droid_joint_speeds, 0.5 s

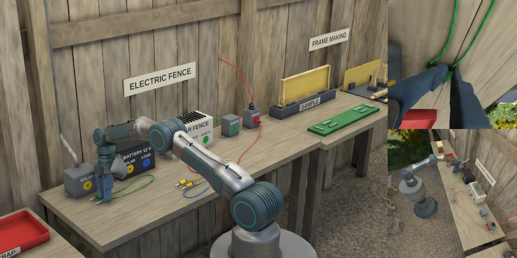R joints 18 68 47 13 79 -93, 711 -160 15, -14 27 -95, -93 29 22, 12. Torso joints 166. Base. Camera -385 1313 1111, 40 -82 -40, -90 -43 0

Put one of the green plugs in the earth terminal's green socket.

[0.00, -0.06, 0.00, 0.00, 0.06, 0.01, 0.93, 0.000, 0.000, 0.000, 0.000]
